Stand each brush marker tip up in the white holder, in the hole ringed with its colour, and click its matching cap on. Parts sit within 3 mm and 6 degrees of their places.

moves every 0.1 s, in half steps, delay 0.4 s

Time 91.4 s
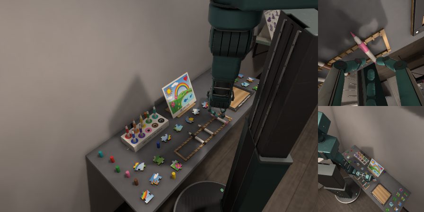C539 R574706471529590469590463477030t500477652i520512652m480512653e553636423

R498510500
R496520501
R496528499502498500500
R498530500
R498530499
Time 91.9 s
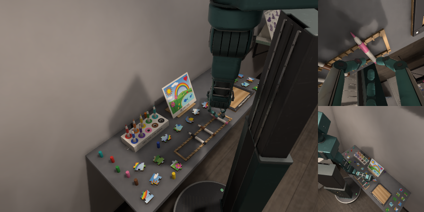C539 R574707471529591469590464477030t500477652i520512652m480512653e553636423

R498524500
R500514500
hold
hold
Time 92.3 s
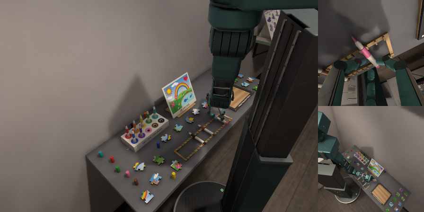C539 R573713471529591470590463478030t500477652i520512652m480512653e553636424

Rt500501501i498499500m503498500
Rt500504501i496498500m505497500
Ri496498500
Rt500505500i496497500m505497500
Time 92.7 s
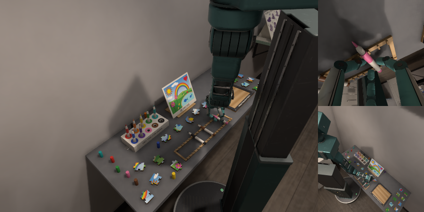C539 R573715471529591470590464478029t500478652i520512652m480512653e554636425

Rt500505500i496497500m505497500
Rt500501500i499500500m505497500
Rt500502499i497498498m503498498
Rt500506497i491495496m507496496
Rt500509495i487493493m510494493
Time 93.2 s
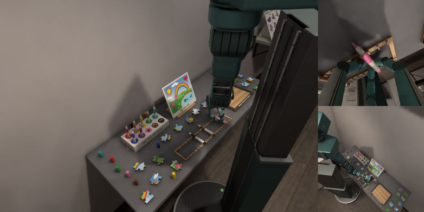C539 R573715472529591470590464478020t500482653i517510653m485509653e554636425

Rt500507497i489494495m507496496
Rm507496496
Rt500504498
Rt500505498i488493494
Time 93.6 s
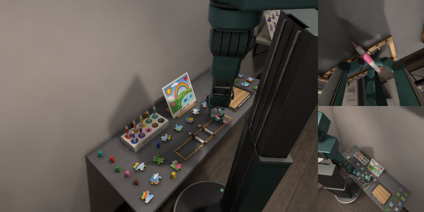C539 R573715471529591470590464478016t500484652i516509653m487507652e554636425

Rm507497497
Rm507497497
R500498500m508497496
R500488500i487492493m508497496
R498476500t500506497m508497496
R485464498i487492493m508497496
R467458492i487492493m508497496
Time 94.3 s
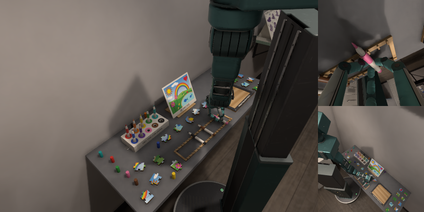C539 R573715471529591470590464478015t500486652i516509653m488507652e554636425

R438462483i487492493m509497496
R414470478t501506497i486491492m510497495
R399476476501500506500m509497495
R395478475507496513500t501506497i486491492m509498496
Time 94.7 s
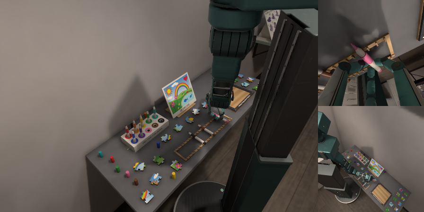C539 R571709471529591470590464477014t500486651i516510653m489506651e551637421

R396480472515490527500t501506497i486491492m509498496
R396482470523486542500t501506497i486491492m509498496
R398482472527484549500t501506497i486491492m509499496
R398482472527484549500t501506497i486491492m509499496
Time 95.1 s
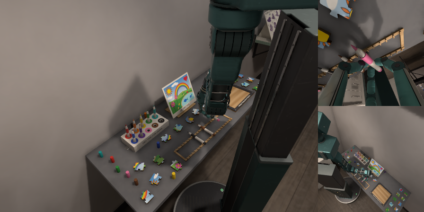C539 R553703467527592472591466477014t500486651i517510653m490506651e545641412

R396482472526486547500t501506497i486491492m509499496
R394484473528486547500t501506497i486491492m509499496
R395484475529484548500t501506497i485491492m508499496
R397484474529484548500t501505498i485491492m508500497
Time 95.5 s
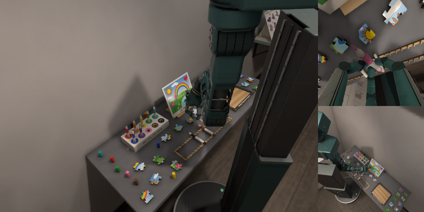C539 R531699462502599489599496484013t500486651i517510652m490506651e543643398

R399482474529484550500t501505498i485490492m508500497
R399484474529484550500t501505498i485490492m508500497
R403488477530482552500t501506498i485490492m508500497
R410490479530482552500t501506498i485490492m508500497
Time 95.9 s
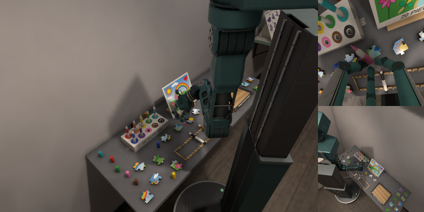C539 R508695456470595506595530498013t500486651i517510652m490506651e543643385

R423494482530484552500t501506498i485490492m508501497
R433498486529484548500t501506497i485490492m508501497
R444504489525488541500t501506497i485490492m508501497
R455510493518490531500t501506497i485490492m508501497
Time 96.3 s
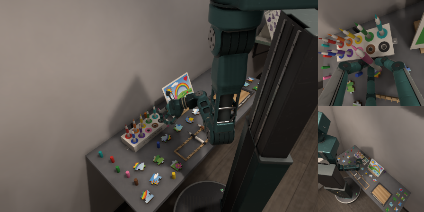C539 R486692451438576518578559519013t500486652i516510652m490506651e544643380

R471518493508494516500t501505497i485490491m508501497
R484522496503498505500t501505497i485490491m508501497
R493516498t501505497i485490491m508502497
R498506500500500500500t501505497i485490491m508502497
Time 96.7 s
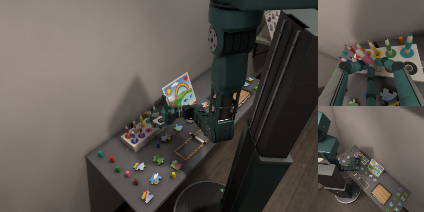C539 R472691448416549523554575538013t500486652i516510652m489506651e544644387

Rt501505497i485490491m508502497
Rt501505497i485490491m508502497
Rt501505498i485490491m508502497
Rt501505498i485490491m508502497
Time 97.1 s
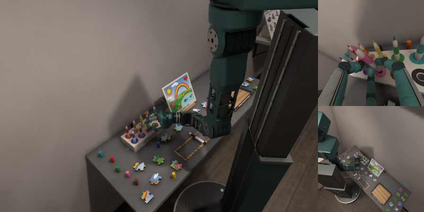C539 R469694447413544523550576541013t500486651i516509652m489506651e543644390

Rt501505498i485489491m508502497
Rt501505498i485489492m508502498
Rt501505498i485489492m508502498
R500500500498500499500t501505498i485489492m508502498
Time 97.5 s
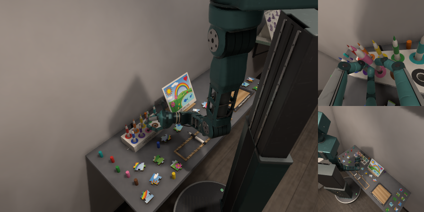C539 R469694447413544522550577541014t500486651i516509652m489506651e543644390

R498502500495500497500t501505498i485489491m508502497
R498504500495500495500t501505498i485489491m508502497
R498504500494500493500t501505497i485489491m508502497
R500506500494500493500t501506497i485489491m507502497
R500510498497500495500t501505497i485489491m508502497
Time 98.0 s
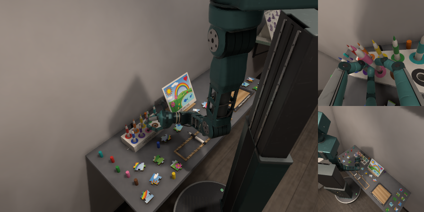C539 R469694447413545522550577540014t500486651i516510652m490506651e543644390

R500516500t501505498i485489491m508502497
R500522500t501505498i485489491m508502497
R500524500t501505498i485489491m508502497
R500526500t501505498i485489491m508502497
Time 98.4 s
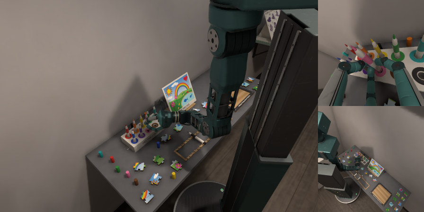C539 R469696447416550520553576537013t500486651i516510652m489506651e543644390

R500524500t501505497i485489491m508502497
R500520500t501505497i485489491m508502497
R500512500t501505497i485489491m508502497
Rt501505498i485489491m508502497
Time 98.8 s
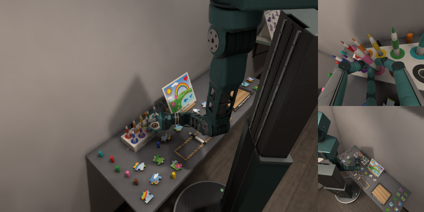C539 R469700447416550520554576537014t500486651i516509652m489506651e542644393

R500504500500500498500t501505498i485489491m507502498
Rt501505498i485489491m507502498
Rt501505498i485489491m507502498
R500502500500500500500t501504498i489492493m505501498
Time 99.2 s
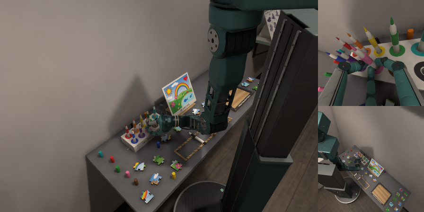C539 R469703447416550520554576537013t500486651i516510652m490506651e541643396

R500504500t500501499i496497498m502501499
Rt500499500i501500500m499500500
R498502500m498501500
R498498500t500498500i501501500m497502500
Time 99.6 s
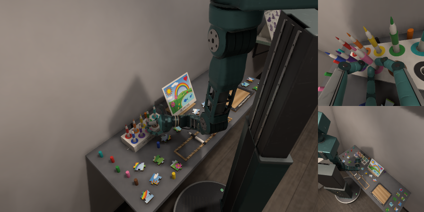C539 R469703447416550520554576537013t500486651i516510652m490506651e541643395

R498494500t500497500i501501500m496502501
R500490500t500493500i504502499m491505501
R502488500t500492501i505503500m490506501
R504486499t500493501i503502500m492505501
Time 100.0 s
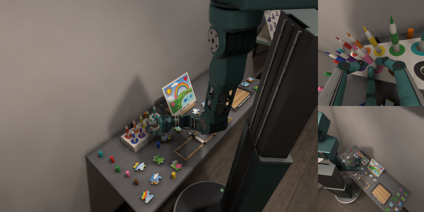C539 R469703447416550520554576537016t500485651i519511653m490506651e541644395

R506480499i501500500
R508474498
R510468498
R510468498t500499500
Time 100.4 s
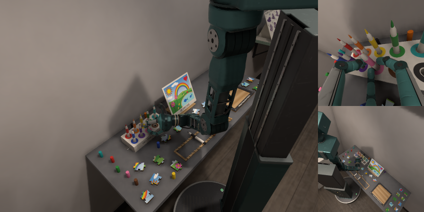C539 R469701447416550520554576537030t500478652i522513652m481511652e542644393

R506480499
hold
R500498500
hold
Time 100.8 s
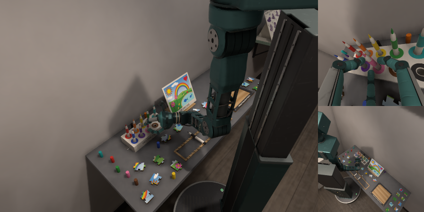C539 R471696447416550520554576537034t500475652i522513652m479512652e543644388

hold
R506492499t500502500i498499500m501499500
R517482496t500502499i496498499m503498499
R539478490t500501500i499499500m501499500
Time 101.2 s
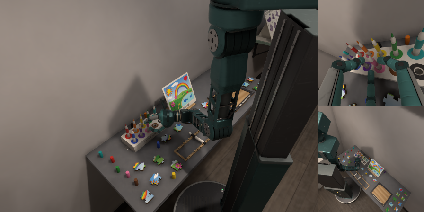C539 R471694447416550520554576537034t500474652i522513652m479512652e544644387

R559480487498500499500t500502499i497498499m503498499
R579484486492506485500t500505498i493496497m507496497
R593490485484510471500t500500501i499500500m501500500
R601496485478512462500t500502500i496498499m504498499
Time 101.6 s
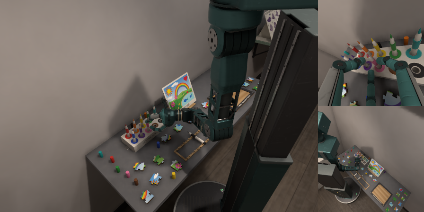C539 R475691446416550520554576537030t500476652i520512652m480511652e544643384

R604500488475514459500t500497502i504502502m495503502
R605504492475516457500
R607508498474516455500
R606512502474514455500m498501501
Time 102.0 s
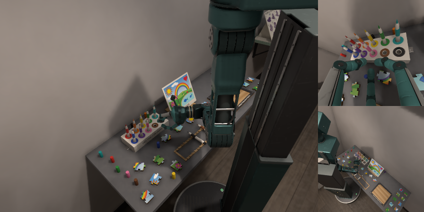C539 R494689443426565519568569527024t500478652i517510651m483510651e541642375

R605514509474514455500
R604518513473516451500
R601520518471516450500
R593524524470516448500
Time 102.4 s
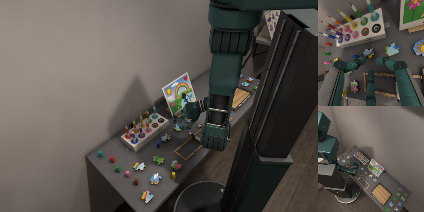C539 R516691442451587512587548508030t500476653i520511652m480512652e537642375

R579530528470518446500
R561534528472518445500
R546534528472516447500
R528532520476514454500
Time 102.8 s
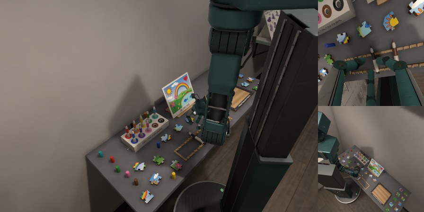C539 R538695445484599497598515491030t500476653i520511652m480512652e540643384

R514528513481512464500
R505524505488508476500
R501520504495504487500
R500512500499502494500
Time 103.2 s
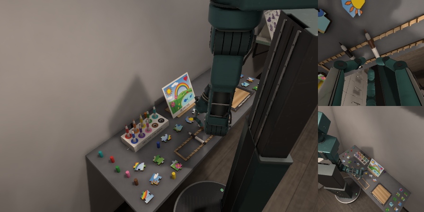C539 R549703449519595477595476480030t500476653i520511652m480512652e543644394

R500504500
hold
hold
hold
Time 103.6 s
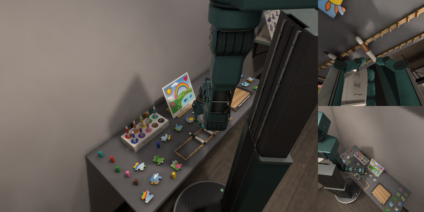C539 R550707450529591470590463478030t500476653i520511652m480512652e543643398

R500510500
R500520500500502500500
R500528500
R500530500
R500530500
